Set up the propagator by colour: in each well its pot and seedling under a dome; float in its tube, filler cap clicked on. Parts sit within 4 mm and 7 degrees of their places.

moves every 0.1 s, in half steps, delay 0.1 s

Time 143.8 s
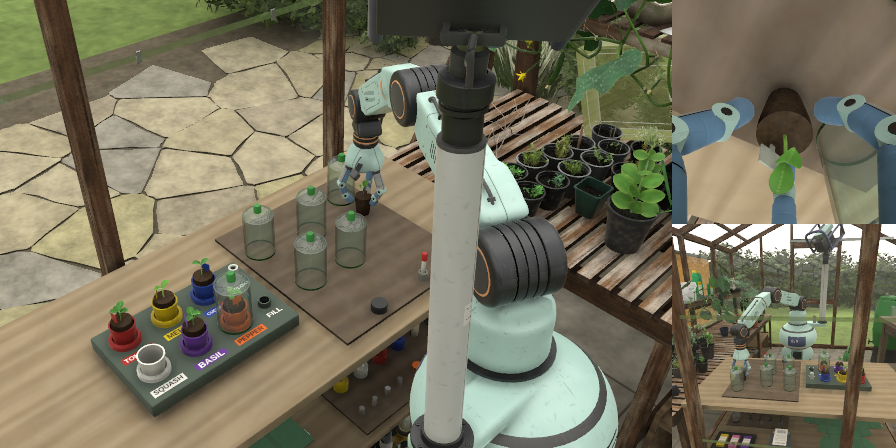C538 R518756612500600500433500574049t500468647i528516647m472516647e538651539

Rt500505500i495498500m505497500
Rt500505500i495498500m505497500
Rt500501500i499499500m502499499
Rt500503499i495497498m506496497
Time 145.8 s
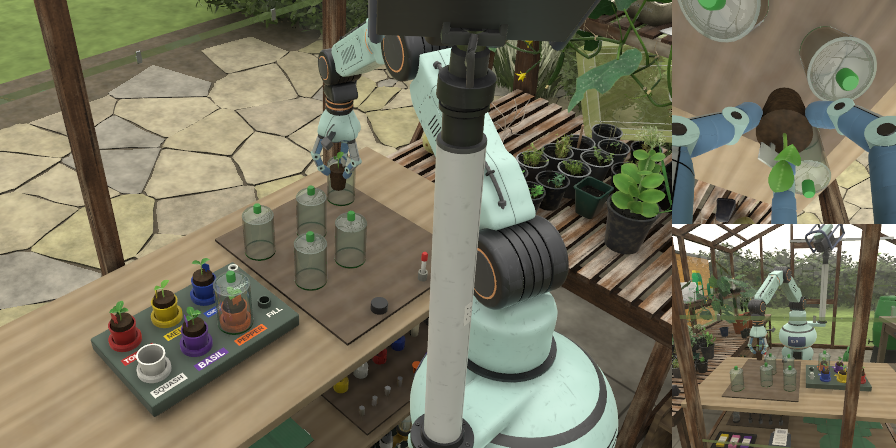C538 R500722590500600501433499574036t500474647i523513646m478513646e532620521

R437474417
R435482415
R435486415
R436486413
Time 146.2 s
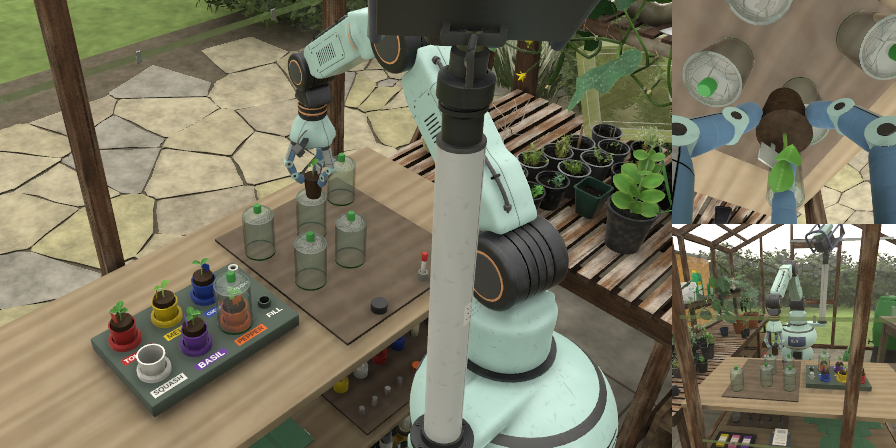C538 R486716571500600501433499574036t500474647i523513646m478513646e527611509

R434484413t500505498i493498497m506496498
R434486413
R435488415
R434488413
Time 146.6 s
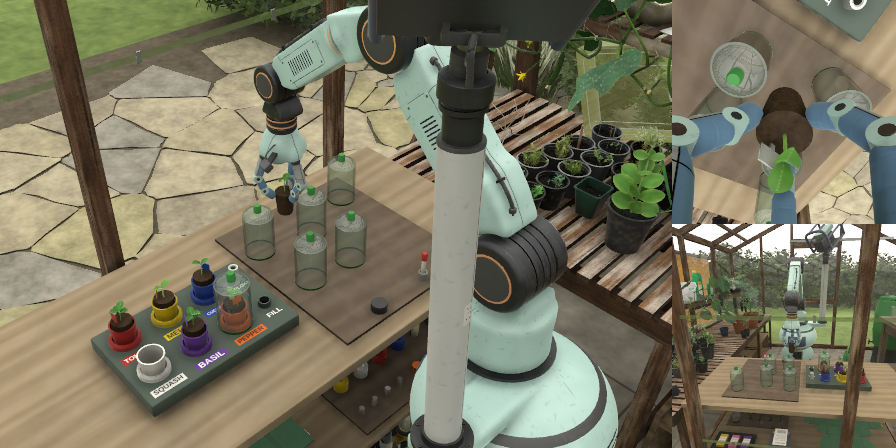C538 R472713552500600501433499574036t500474646i522513646m477513647e522605499

R436490413
R434492413498500500500
R435492415
R435494415i494496498
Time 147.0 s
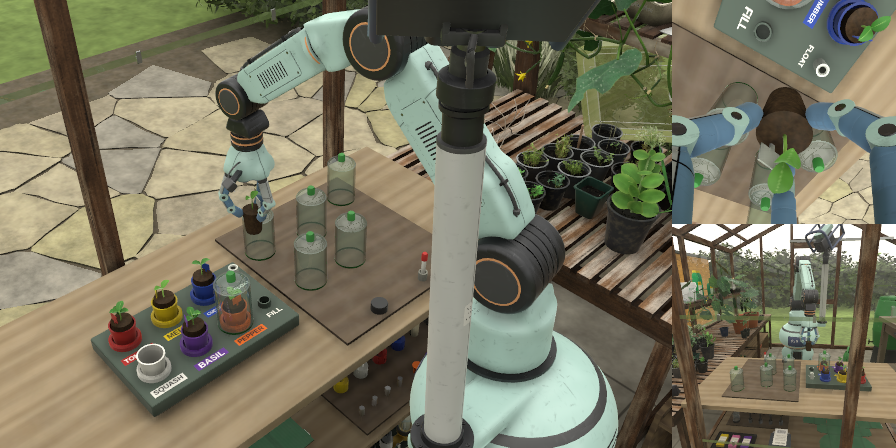C538 R457711533500600500433500574036t500474646i522513646m477513647e517603490

R435496415
R434502413
R434510413
R437522415
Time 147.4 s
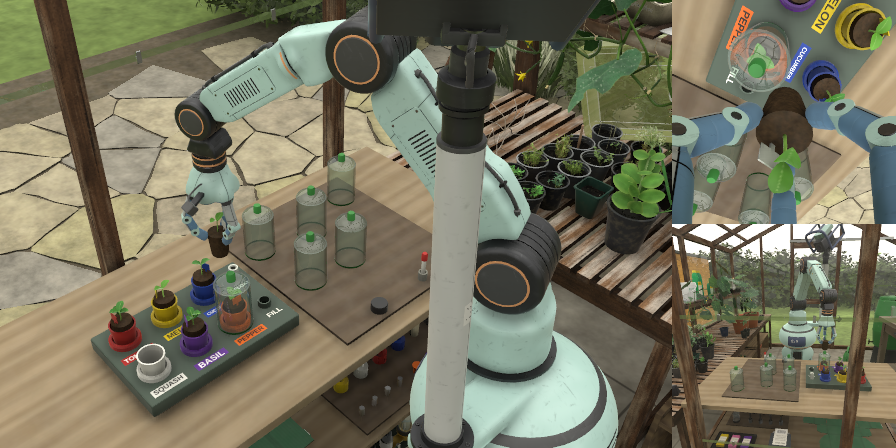C538 R442711514500600500433500574036t500474646i522513646m477513647e511604482

R439530416
R439536418
R439538420
R442544426
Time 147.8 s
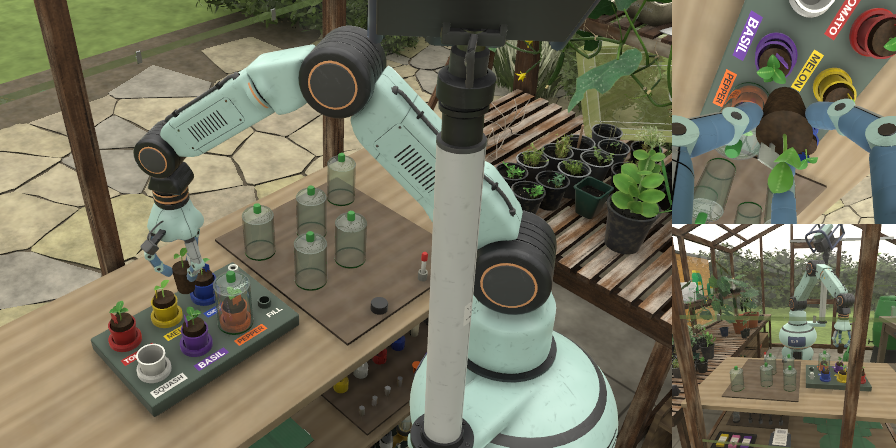C538 R428718496500600500433500574036t500474646i522513646m477513647e501610475

R447550431
R457550442
R467546454
R475536467
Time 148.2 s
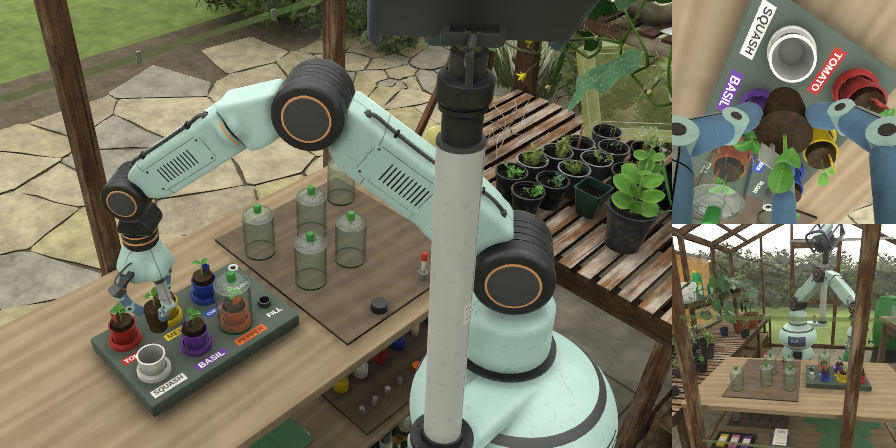C538 R417728482500600500433500574036t500474646i522513646m477513647e491619469

R482526476
R490512487
R497504496
hold
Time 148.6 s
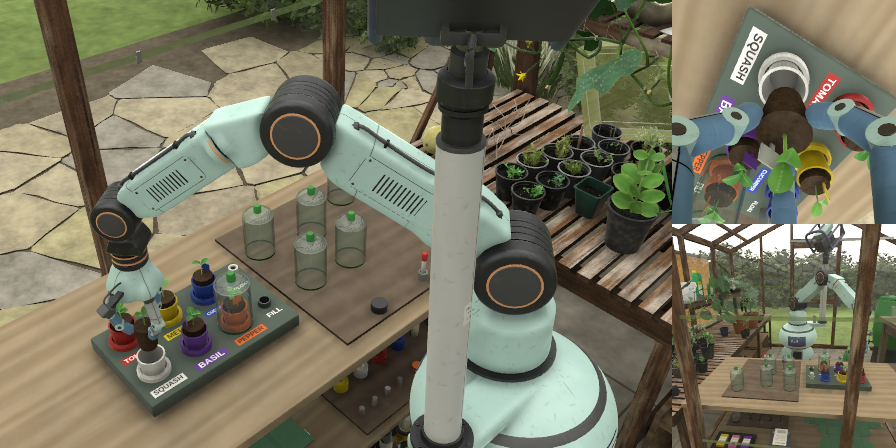C538 R414733477500600500433500574036t500474646i522513646m477513647e487625467

hold
R502512500
R504526497
R502538498
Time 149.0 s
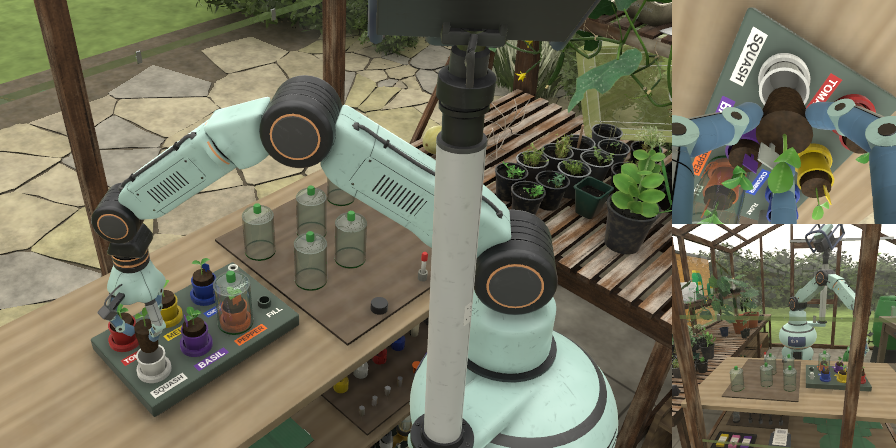C538 R414735477500600500433500574036t500474646i522513646m477513647e487625467

R500542498
R500542500
R500538500
R500530500
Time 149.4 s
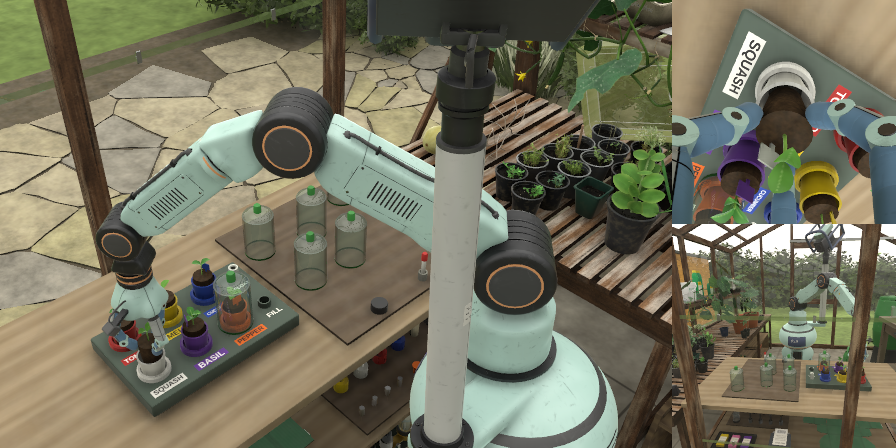C538 R414744477500600500433500574036t500474646i522513646m477513647e484629467

R500520500
hold
R500502500
hold
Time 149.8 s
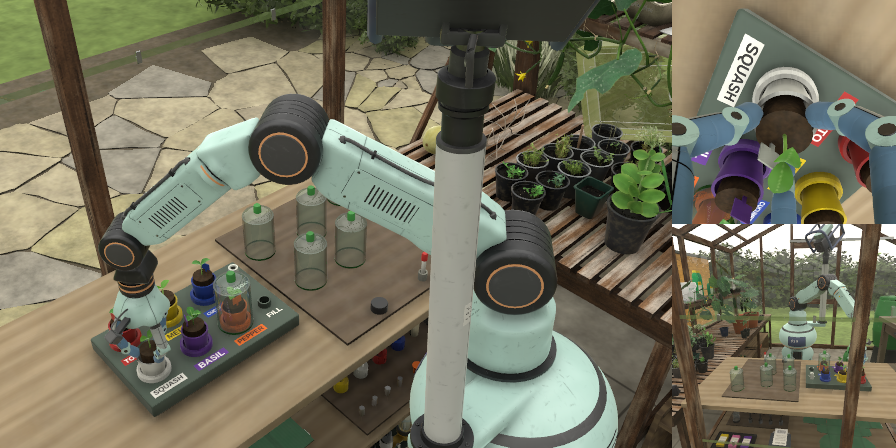C538 R414747477500600500433500574037t500474646i523513646m477513647e483632467

hold
Rt500503499i497498499m503498499
Rt500501500i499500500m501500500
Rt500498500i502501500m498501500
Rt500496500i504502500m496502500
Rt500496500
Ri502501500m497502500
hold
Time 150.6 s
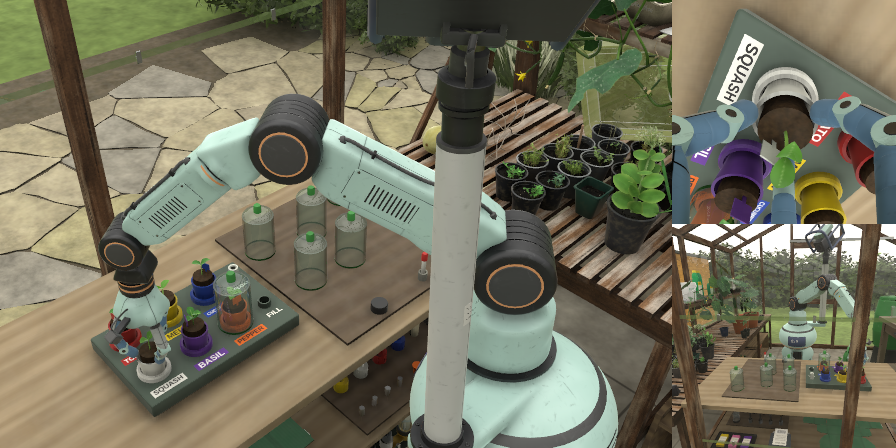C538 R414747477500600500433500574045t500470647i526515646m473515647e483632467

Rt500499500
hold
Ri501501500
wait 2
R500492500
R500480500
R500464500
R502452500
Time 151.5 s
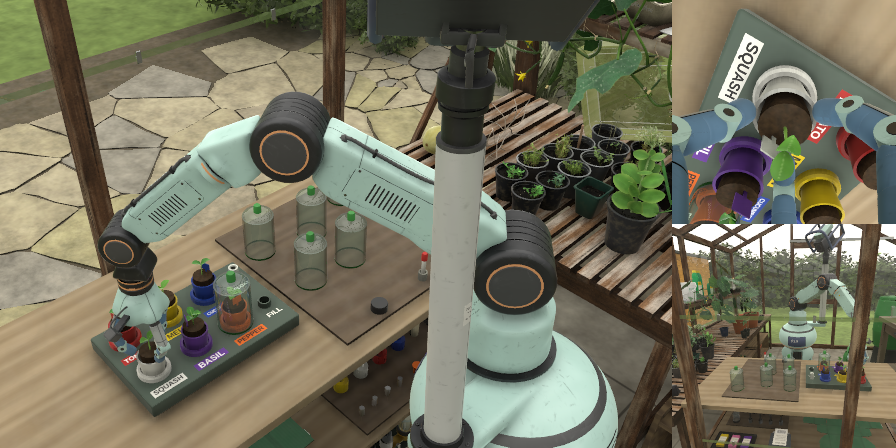C538 R414745477500600500433500574048t500469647i527516646m472516647e483631467

R500448500
R500454500
R500468500
hold
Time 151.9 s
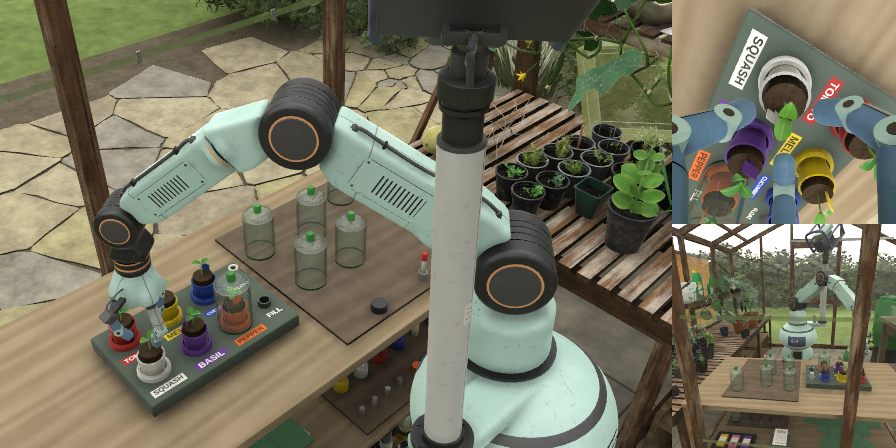C538 R414735477499600500433500574048t500469647i527516646m472516647e487625467

hold
hold
hold
R501480504t500505500i496498500m505497499
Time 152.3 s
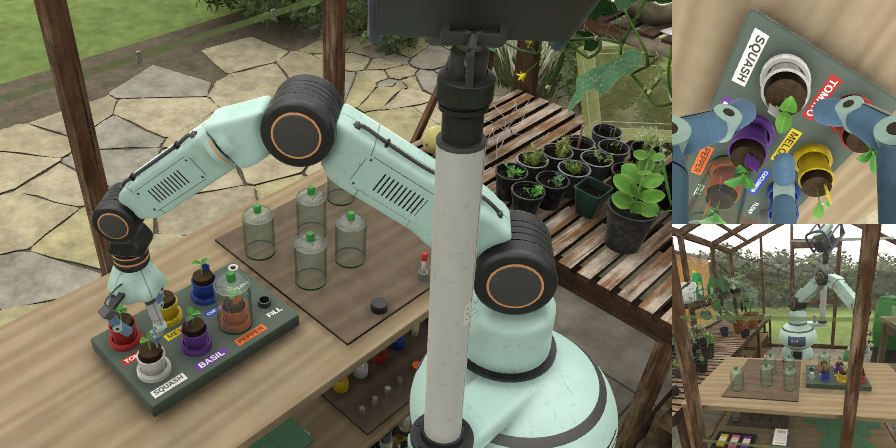C538 R415733477500600500433500574048t500469647i527516646m472516647e487624467

R505460509500502500500
R519452530t500505500i496498500m505497500
R532454552500502500500t500505500i496498500m504498500
R543464572500506500500i496498500m504498500
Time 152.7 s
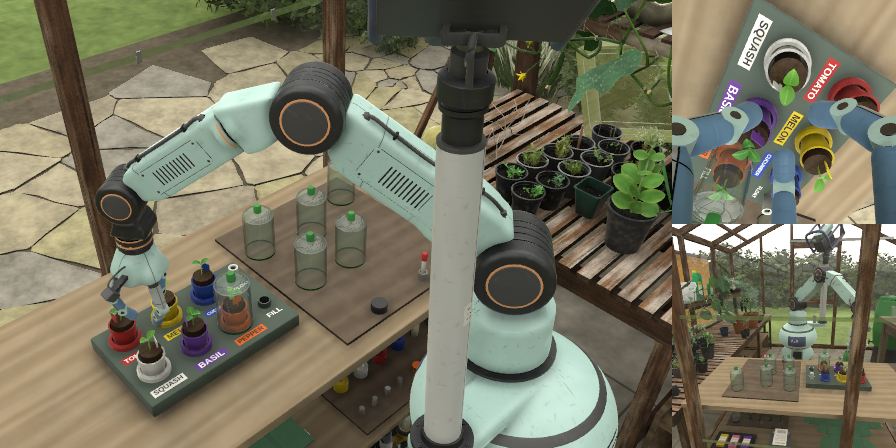C538 R417725481500600500434500575038t500474647i524514646m477513647e490620468

R551474585500508498500t500501500i499499500m501500500
R554480591500508498500t500503499i496497499m505497499
R554482589500508500500t500501500i498499500m501499500
R554482589502508500500t500503499i497498499m504498499
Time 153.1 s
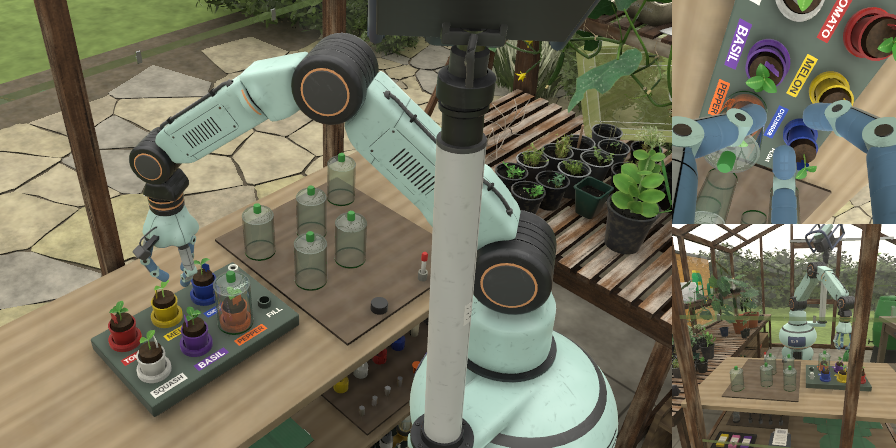C538 R429719500500600499438500578029t500478646i520512646m481511646e498613476

R554484589502508498500t500499501i500500501m499500501
R554488589500510498500
R554494589500512500500
R554500591502512500500
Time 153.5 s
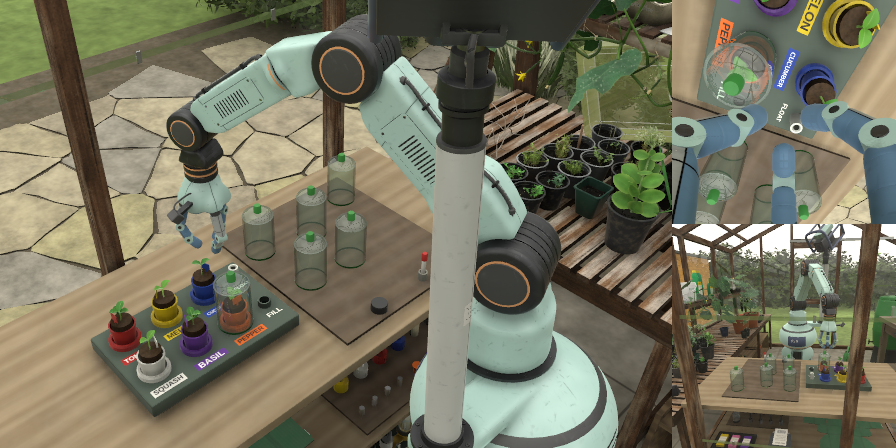C538 R441716520500600499444501583029t500477647i519511647m481511647e506609484

R556506593502510500500
R556510591500510500500
R554512589500512500500
R554516589502512498500
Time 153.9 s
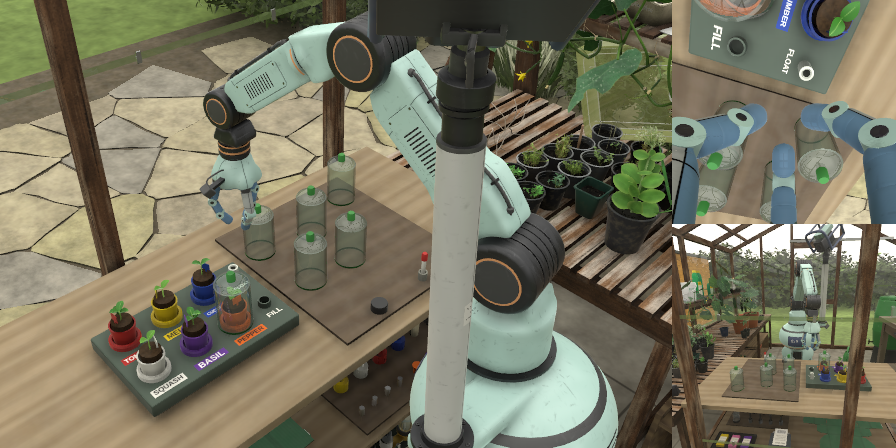C538 R453718540499600499451500587029t500477647i520511647m481511647e511610493

R554516589502510498500
R554516589500510500500
R554516591500510500500
R556518589502508500500
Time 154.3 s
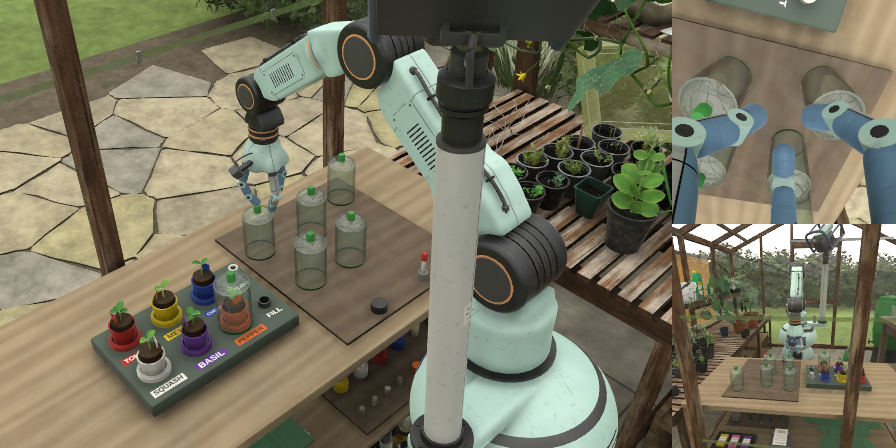C538 R466721559500600499458501591029t500477647i520511647m481511647e515614503

R554518587502508500500
R551516585502508500500
R551516583502508500500
R543512572
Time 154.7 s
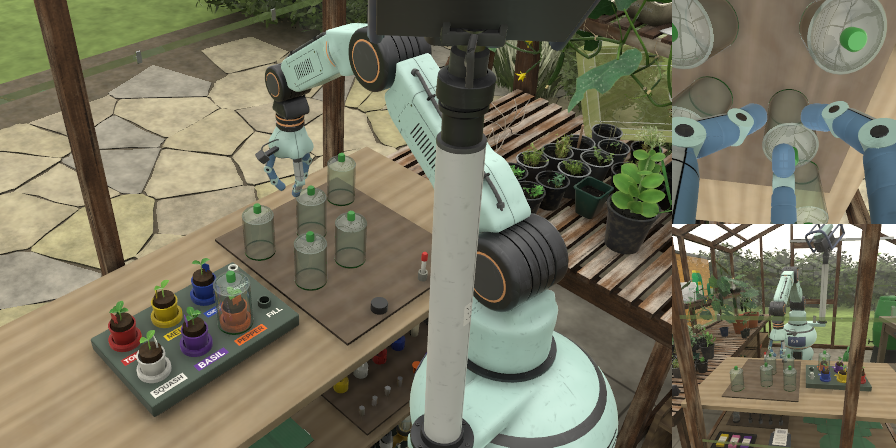C538 R478725579500600500464500593029t500477647i520511647m481511647e520621514

R535510559500504500500
R527508544
R519508532502502500500
R511504517
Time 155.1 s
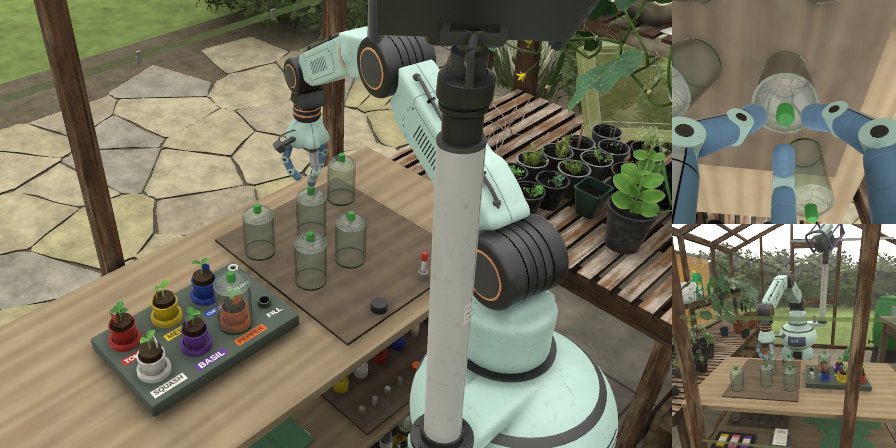C538 R485727591500600499466501594029t500477647i520511647m481511647e523627522

hold
hold
hold
hold
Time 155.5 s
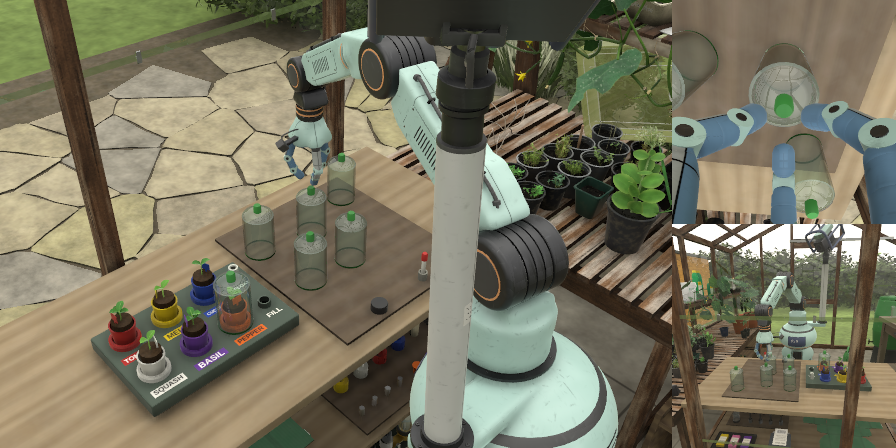C538 R486727592500600500467500594029t500477647i520511647m481511647e524628523

R500512500
R500526500
R500536500
R500536500
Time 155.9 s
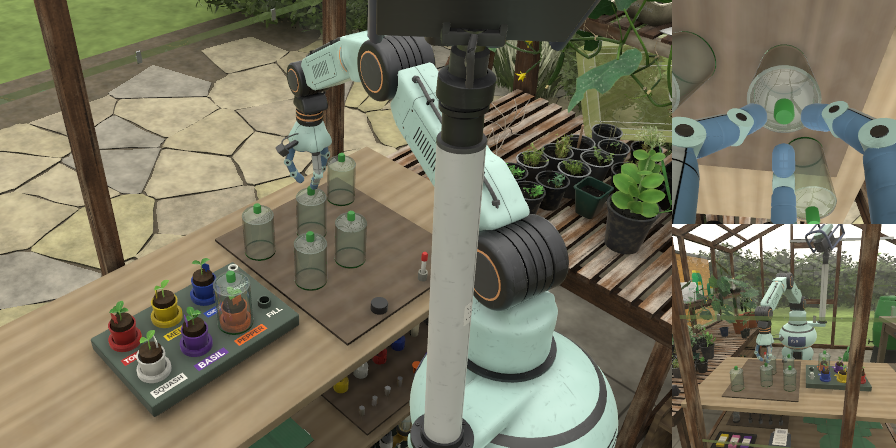C538 R486731592500600500466500594029t500477647i520511647m481511647e523630523

R500530500
R500520500
R500512500
hold
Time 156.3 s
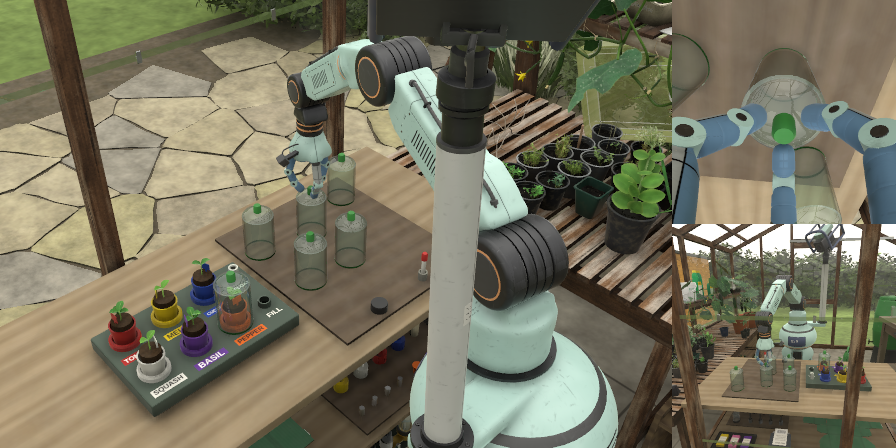C538 R486737592500600500466500594029t500477647i520511647m481511647e523633525

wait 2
Rt500506500i495497500m505497500
hold
Rt500506500i495497500m506497500
Rt500502499i498499499m502499499
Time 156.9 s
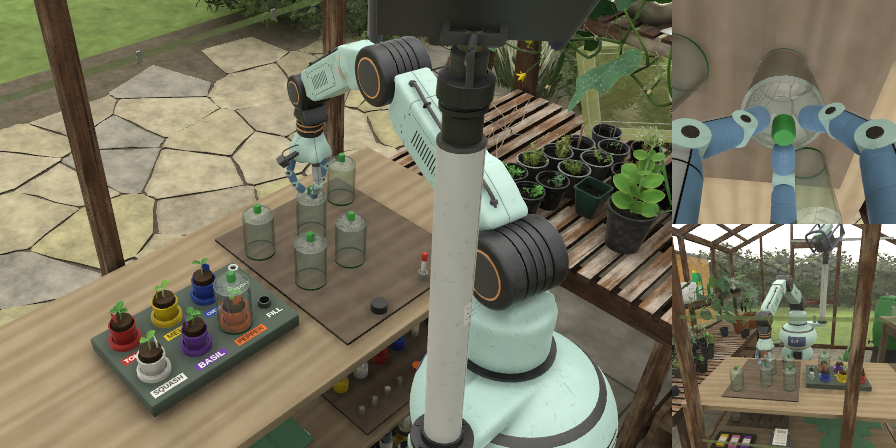C538 R486737592500600500466500594022t500482647i517510647m484509647e522633525

Rt500505498i494496497m506497497
Rt500508496i490494495m510494495
Ri491495496m509495496
Rt500508497i491495496m509495496
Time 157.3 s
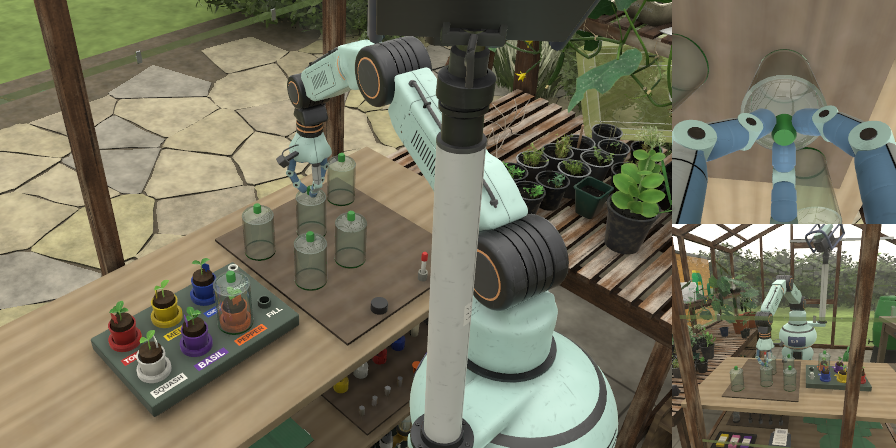C538 R486737592500600500466500594014t500485646i513507646m487507646e522633525

Rm510494495
Ri491495495
hold
R500488500t500508496i490494494m510494494
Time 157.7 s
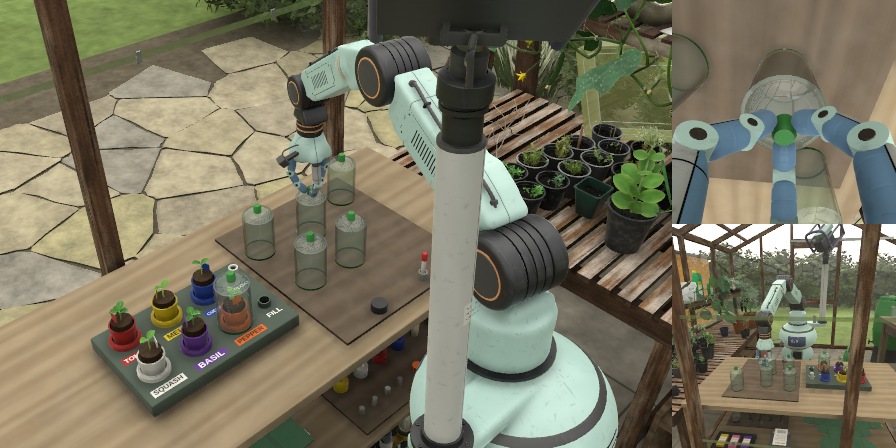C538 R486737592500600500466500594014t500485646i513507646m488507646e522633525

R500470498i490494495
R495448493t500509496m511493494
R488428486500502500500
R478416475i489494494
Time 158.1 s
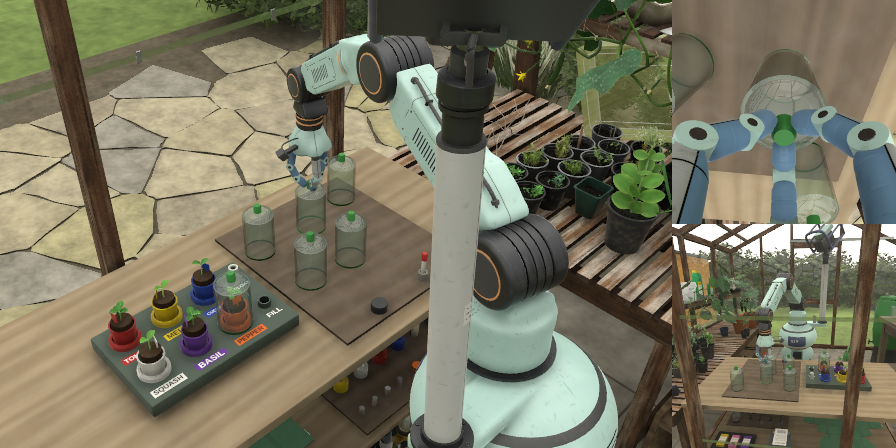C538 R486731591500600500467500594013t500486646i513507646m488507646e523630523

R468412464500504500500
R463410457t500510495i488493493m512492493
R461412453498504498500m513492493
R458418450498506498500
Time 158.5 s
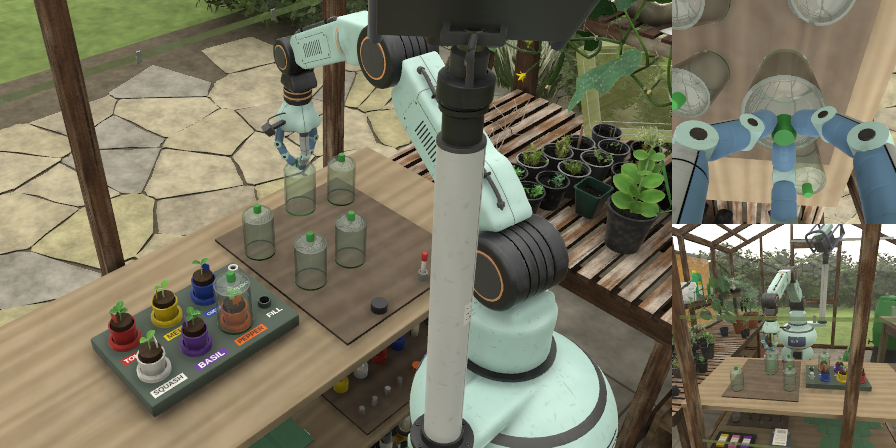C538 R479711584500600501469499595013t500486646i512507646m487507646e523619515

R451430441498508500500
R441450432500508500500
R436472425500510500500
R431492421498512500500
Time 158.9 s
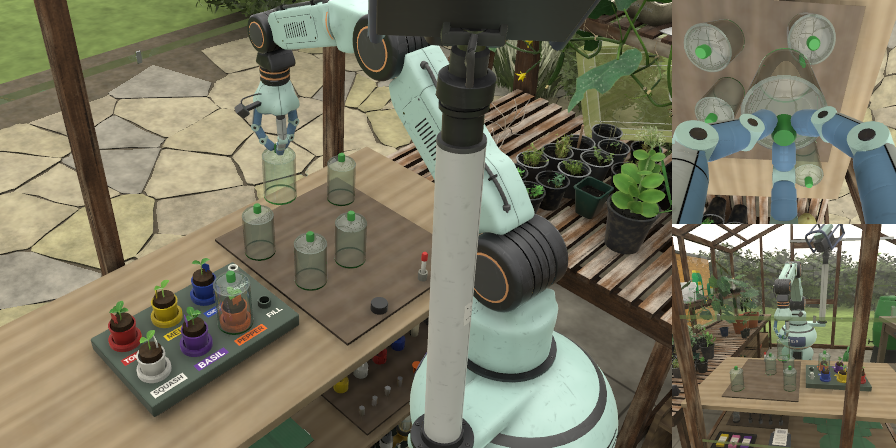C538 R468696571500600500474500597013t500486646i512507646m488507646e520612506

R431504419498512500500
R431512417500512500500
R431514419500512500500
R433516421498510500500
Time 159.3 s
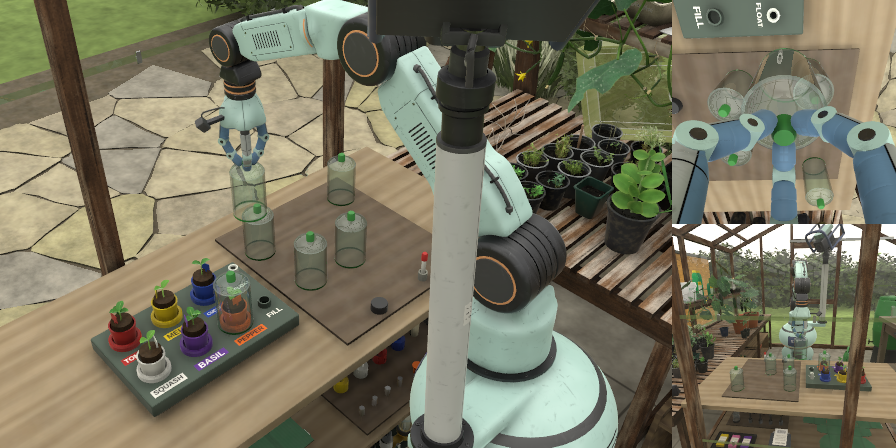C538 R453696553500600500483500599013t500486646i512507646m488507646e514610497

R436516425498508502500
R441514432500508502500
R451512441500506500500
R461510453500504500500
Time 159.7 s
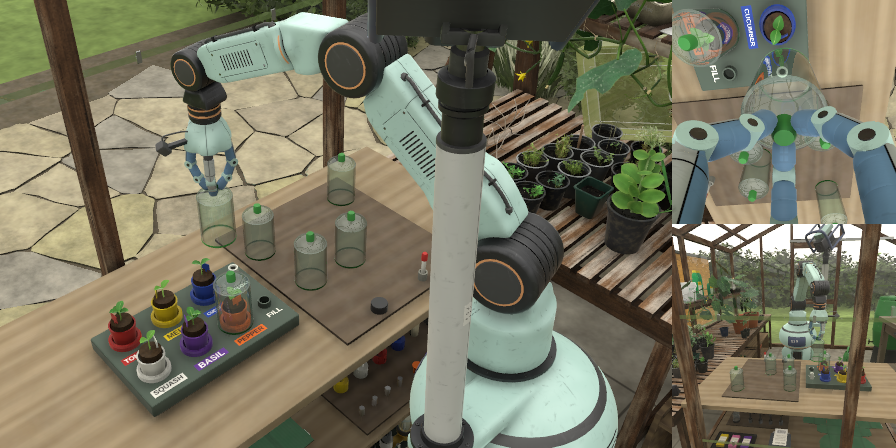C538 R438700537500600500490500599013t500486646i512507646m488507646e507612491

R471506466
R483504478
R493502491
hold
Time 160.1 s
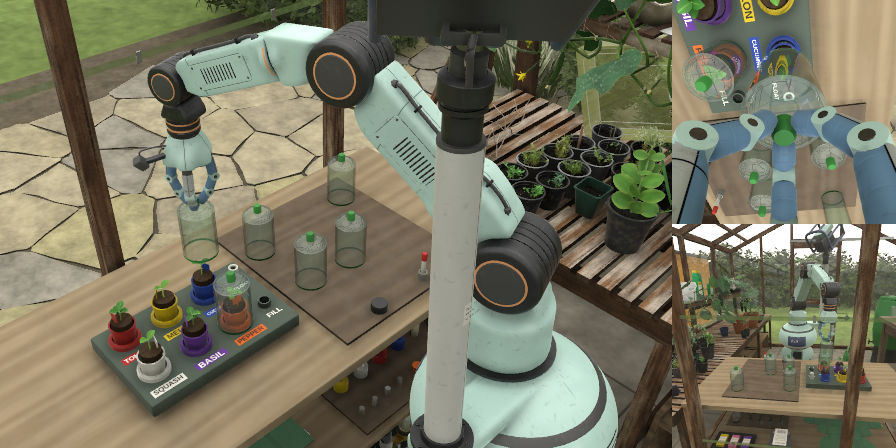C538 R432701529500600500492500600013t500486646i512507646m488507646e504613488

hold
R500512498
R499526496
R500538498
